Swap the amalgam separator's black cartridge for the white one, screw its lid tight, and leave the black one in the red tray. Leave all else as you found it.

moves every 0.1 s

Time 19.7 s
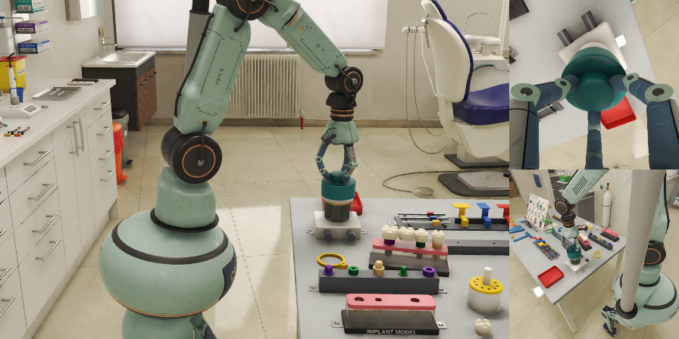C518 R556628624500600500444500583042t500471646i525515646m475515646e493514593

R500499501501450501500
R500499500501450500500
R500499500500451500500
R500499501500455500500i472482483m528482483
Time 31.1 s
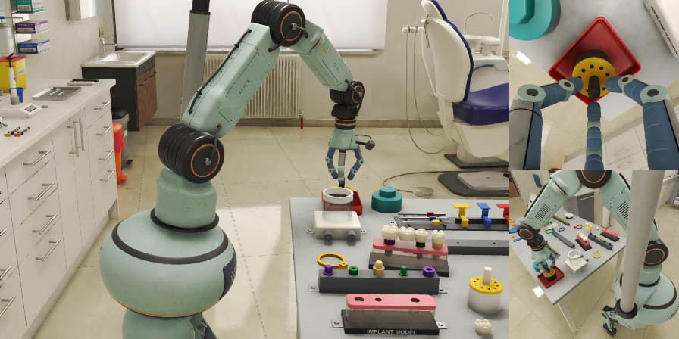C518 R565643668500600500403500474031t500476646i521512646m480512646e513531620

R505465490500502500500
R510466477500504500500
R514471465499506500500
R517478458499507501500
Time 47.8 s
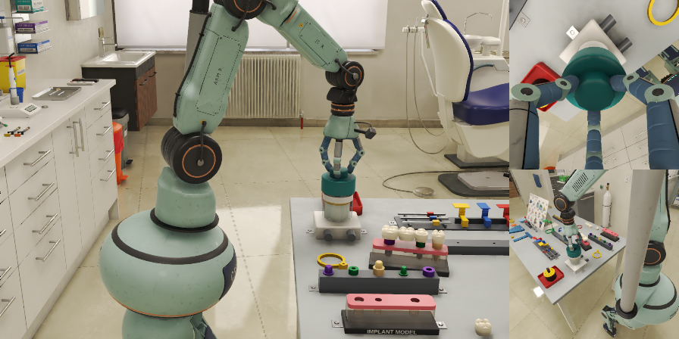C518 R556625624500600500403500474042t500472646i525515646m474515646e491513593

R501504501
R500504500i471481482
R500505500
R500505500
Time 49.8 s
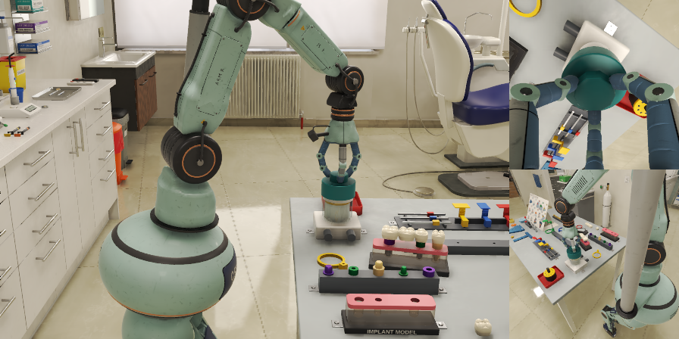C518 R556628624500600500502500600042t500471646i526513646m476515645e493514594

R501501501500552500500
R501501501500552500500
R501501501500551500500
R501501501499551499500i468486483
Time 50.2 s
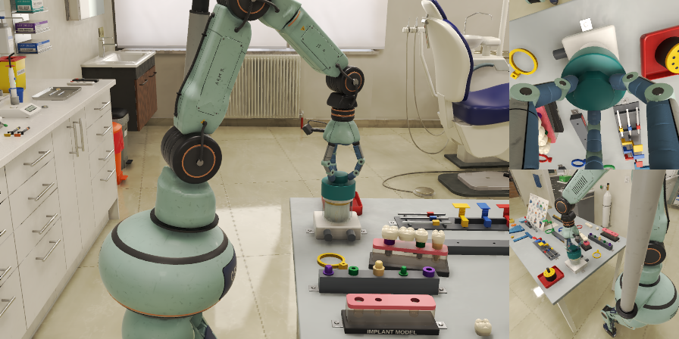C518 R556628624500600500578500562042t500471646i526513646m475514645e493514594

R501501501499552499500
R501501501500551500500
R501501501500551500500
R501501500499551500500
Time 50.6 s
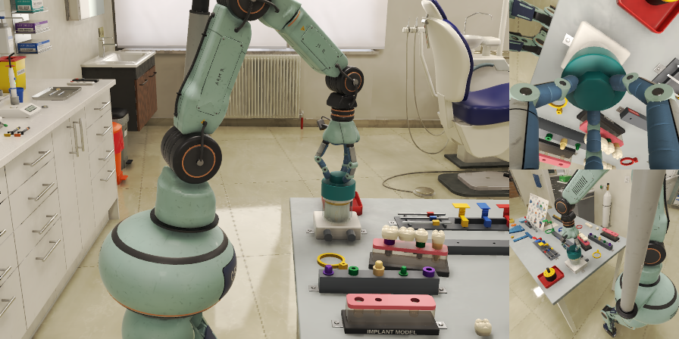C518 R556628624500600500599500489042t500471646i525514646m475514645e493514594

R501501500499551500500
R501501501500552500500
R501501500500553499500
R501501500499552499500i471484483m529482483
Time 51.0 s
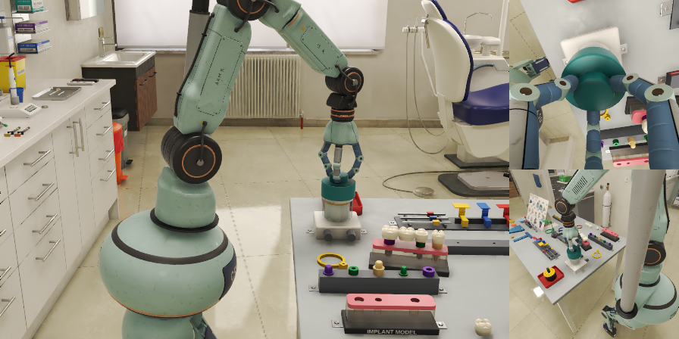C518 R556628624500600500570500429042t500471646i524514646m474514646e493514594

R501501500499551500500
R501501500500552500500
R501501500500552500500
R501501501499552500500
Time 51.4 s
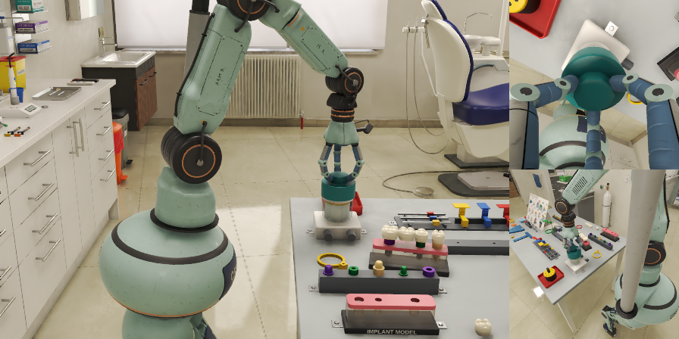C518 R556628624500600500491500400042t500471646i524514646m474514646e493514594

R501501501499551500500
R501501501500547500500
R501501500500541500500t500518493i477487489m523486489
R501501500499532500500t500506498i492495497m508495497
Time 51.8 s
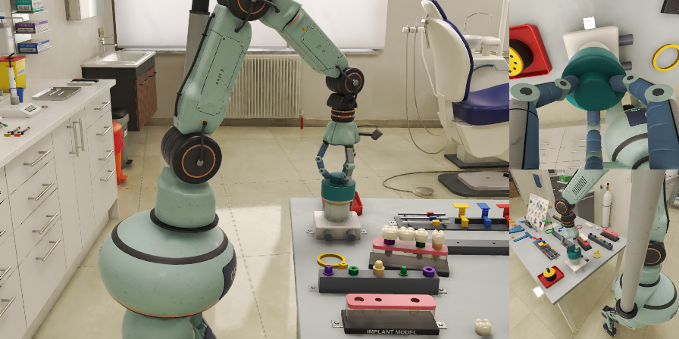C518 R556628624500600500432500427042t500471645i525515646m474514646e493514594

R501501501499522500500t500499500i501500500m499500500
R500501501500511500500t500497500i502501500m497501500
Rt500495500i503502500m496501500
R500501500
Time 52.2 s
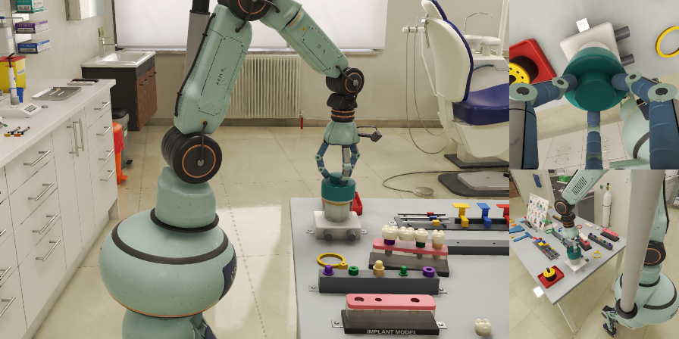C518 R556628624500600500422500438048t500469646i528516646m471516646e493514594

R500501500500500500500
R500500500500499500500i502501500
R500500500500493500500t500498500i502501500m499501500
R500500500500484500500t500498501
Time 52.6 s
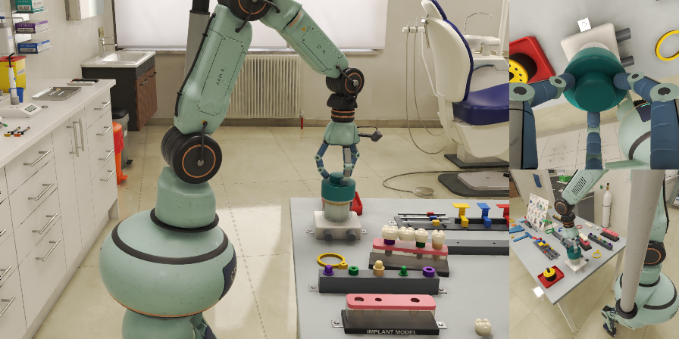C518 R556629624500600500427500432054t500465646i530518646m469517646e494514594

R500500500500474500500t500498501i502501501
R500499500500465500500
R500499500501458500500i501500500
R500500500501453500500
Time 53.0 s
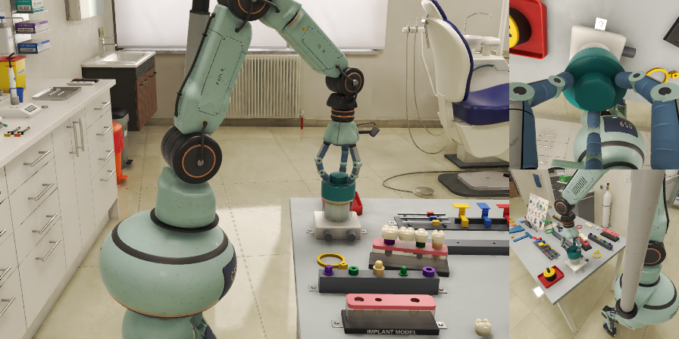C518 R556628624500600500474500403056t500464647i531518647m469518646e493514594

R500500500500451500500
R500500500500451500500
R500500500500450500500
R500500500500450501500
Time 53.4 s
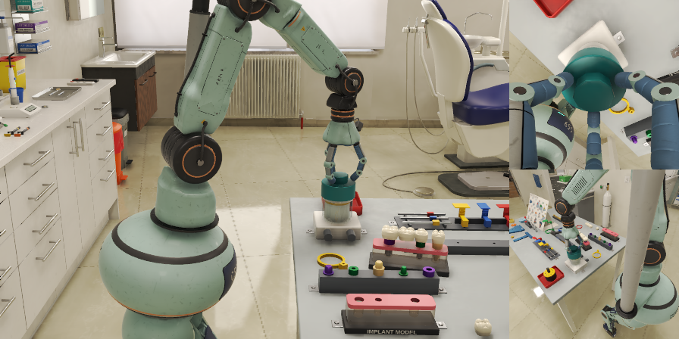C518 R556628624500600500546500411056t500464647i531518646m469518646e493514594

R500500500500451501500
R500500500501450500500
R500500500501450500500
R500500500500450500500
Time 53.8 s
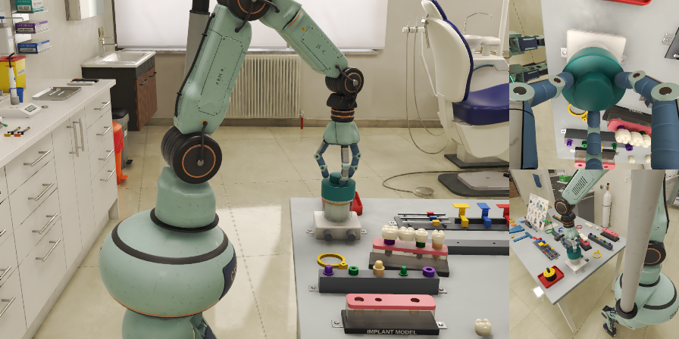C518 R556628624500600500594500467056t500464647i531518646m469518646e493514594

R500500500500451500500
R500500500500450501500
R500500500500451501500
R500500500501452500500
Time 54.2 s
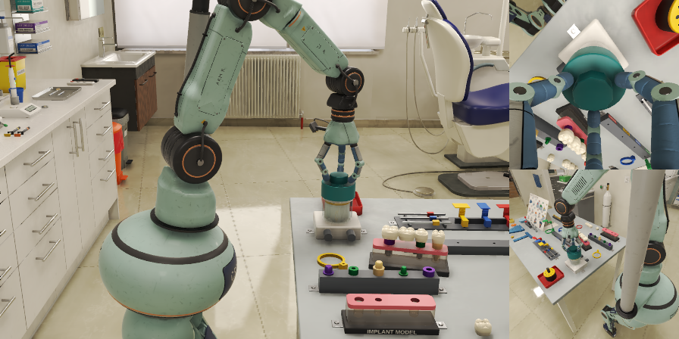C518 R556628624500600500592500540056t500464647i531518646m469518646e493514594

R500500500501456500500
R500500500500461500500
R500500500500470500500
R500500500500479500500t500506500i495497500m504498500
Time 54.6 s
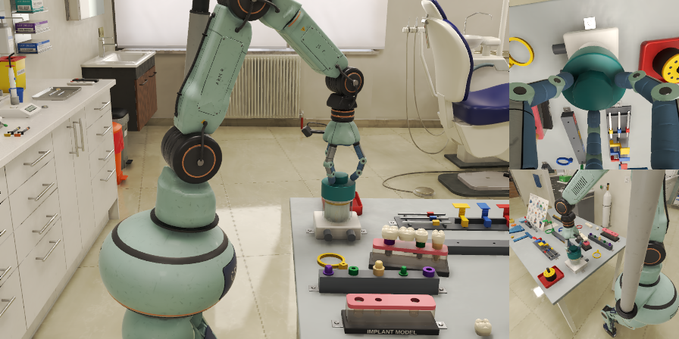C518 R556628624500600500559500581056t500464647i531518646m469518646e493514594

R500500500500494500500t500512500i490494500m510495500
R500500500500506500500t500506500i496497500m504498500
R500500500500518500500t500505498i493496498m507496498
R500501501500529500500t500515493i481490491m517489492
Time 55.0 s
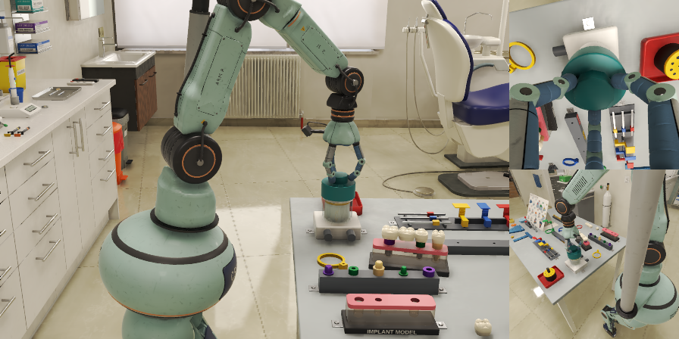C518 R556628624500600500570500571046t500468647i527515647m474516646e493514594

R500501501499539500500t500524488i470484483m527483484
R500500500499547500500t500525488i471484483m527483484
R500500500500551500500t500524489i472483484
R500499500500552499500
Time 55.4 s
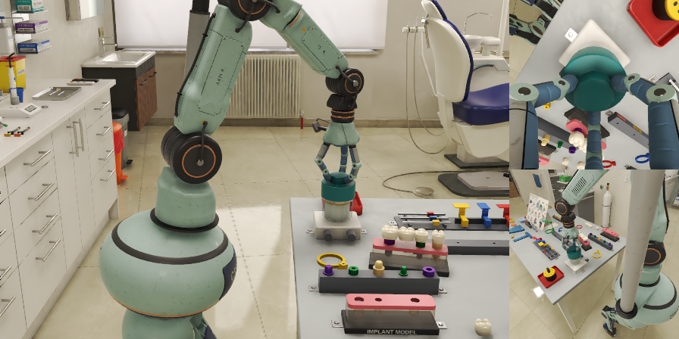C518 R556629624500600500598500518043t500470646i525516645m475515645e494514594

R500499501500552500500t500523490i473482485
R500499501500552500500
R501499501500552500500
R500499501499552500500
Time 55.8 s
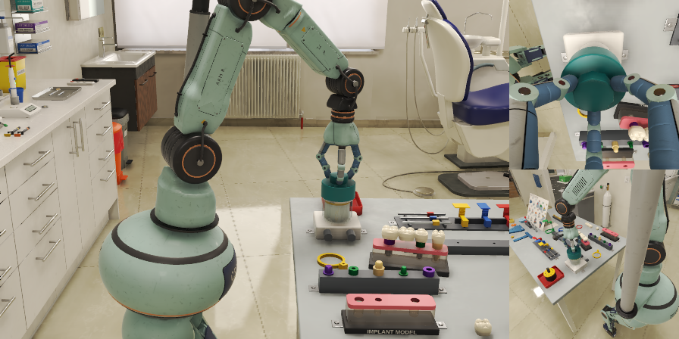C518 R556629624500600500577500436043t500470646i525516645m475515645e494514594

R500499501499551500500
R501499501500551499500
R501499501500551499500
R501499501499552500500
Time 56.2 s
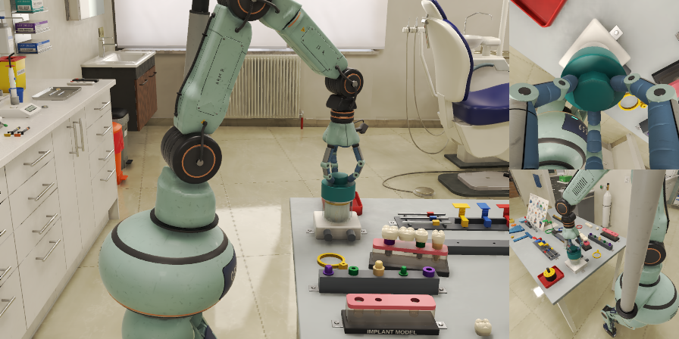C518 R556629624500600500510500400043t500470646i525516645m475515645e493514594

R501499501499552500500
R501499501500550500500i474481484
R501499501500546500500
R501499501499541500500t500517493i479485489m521487489
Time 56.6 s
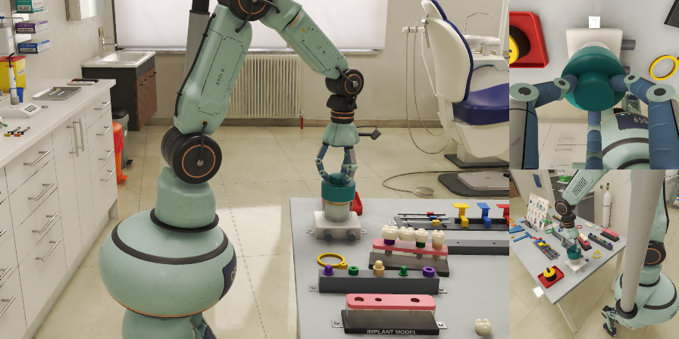C518 R556629624500600500448500414043t500470645i525515645m475515645e494514594

R501499501499532500500t500506498i492495497m507495497
R501499501500521500500t500499500i500501500m499500500
R501499500500507500500t500497500i502502500m497501500
R501499500500494500500t500496500i502501500m497501500
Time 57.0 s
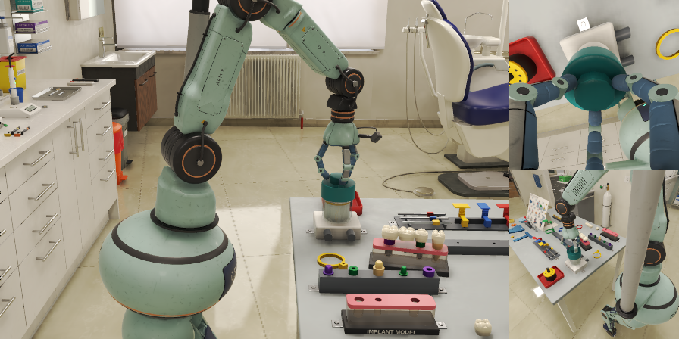C518 R556629624500600500425500434049t500468646i527518646m472517646e494514594

R501500500500482500500m498500500
R500500500500472500500t500499500i501500500
R500500500500461500500
R500500500500453500500
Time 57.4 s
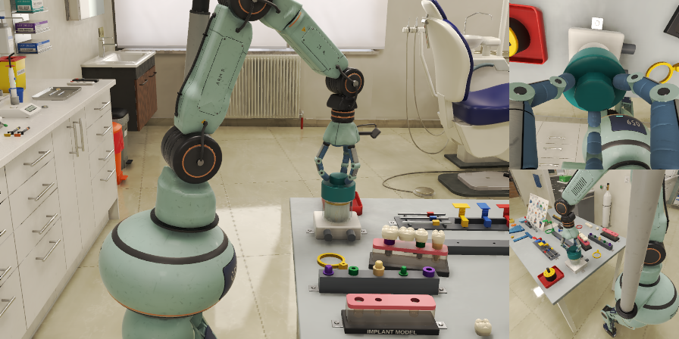C518 R556629624500600500456500410051t500466646i529518646m471517646e494514594

R500500500501449500500t500499500i501501500m499501500
R500500500501448500500
R500500500500449500500i502500500m499501500
R500500500500448500500t500499501
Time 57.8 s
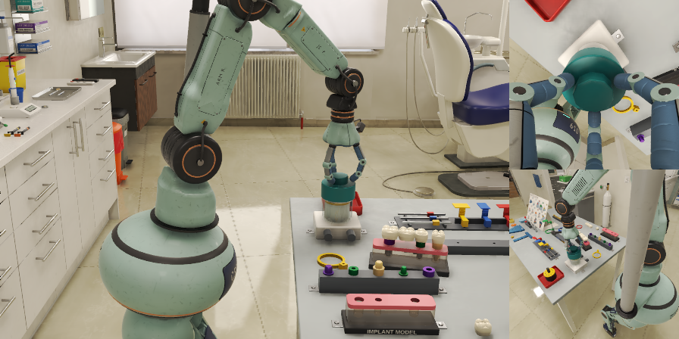C518 R556629624500600500540500408054t500465646i530518646m470518646e494514594

R500500500500448501500t500499501i502500501m499500501
R500500500500448501500m499500501
R500500500501448500500t500499500
R500500500501449500500m499500500
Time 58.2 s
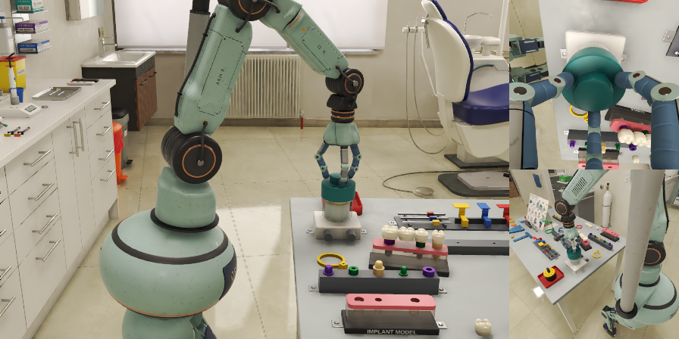C518 R556629624500600500593500464056t500464647i532518647m469518647e494514594

R500500500500449500500
R500500500500448500500
R500500500500448501500
R500500500500448501500
